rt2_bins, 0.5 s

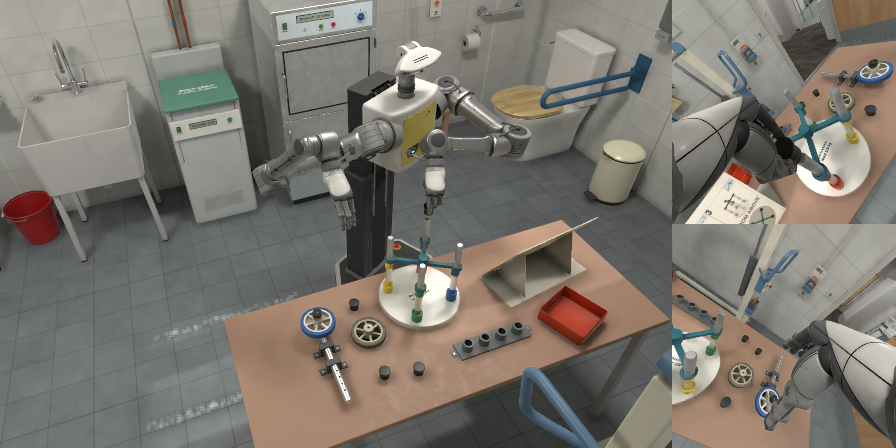R 227 -573 1162, 5 -3 -100, 87 -50 6, 104, tips 9 -10 133, 25 112 135, 7 113 135, -11 113 131. L 362 -279 1066, 3 -4 -100, -64 77 -5, 16, tips 15 -26 134, 17 -68 135, 7 -49 68, -11 -47 60. Base. Camera 1052 -1496 2207, -51 55 -66, 75 66 -3

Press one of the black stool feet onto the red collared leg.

0 128 128 128 128 128 128 0 128 128 128 128 128 128 128 128 128 128 128 128 126 126 118 128 128 128 252 128 128 128 128 128 128 128 128 128 128 128 128 128 128 128
